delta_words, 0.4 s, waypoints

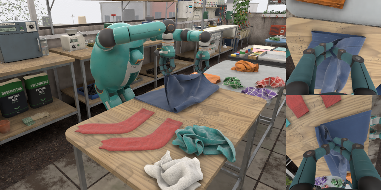R 125 323 1046, 0 100 0, -60 1 80, 0, tips 0 -5 142, 12 8 145, -12 6 144. L 396 410 1349, 0 100 0, 79 0 -62, 0, tips 0 6 142, 12 -7 145, -12 -7 145. Base. Camera 1317, 0 39 92, 100 1 0

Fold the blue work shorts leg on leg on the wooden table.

R right 1 down 2t500516490i500486493m500488493 L down 2 near 1 tipaway 0t500483491i500515493m500515493 B500500500
